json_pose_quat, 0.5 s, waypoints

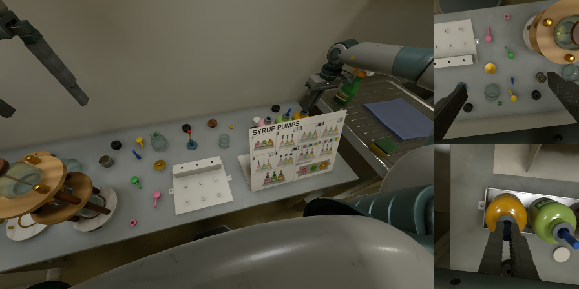R 568 -602 972, 0 0 -100, 5 100 0, 10. L 454 259 1281, 0 0 -100, 0 100 0, 128. Base. Head -15 55. Camera 123 -19 1490, 55 -15 -82, -26 -97 0
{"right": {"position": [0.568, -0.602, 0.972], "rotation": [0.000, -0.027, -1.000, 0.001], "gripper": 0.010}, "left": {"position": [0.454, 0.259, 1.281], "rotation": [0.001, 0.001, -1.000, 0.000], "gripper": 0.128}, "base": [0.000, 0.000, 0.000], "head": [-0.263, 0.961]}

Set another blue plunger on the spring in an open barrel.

{"right": {"position": [0.569, -0.603, 0.969], "gripper": 0.021}, "left": {"position": [0.455, 0.257, 1.280]}, "head": [-0.264, 0.961]}
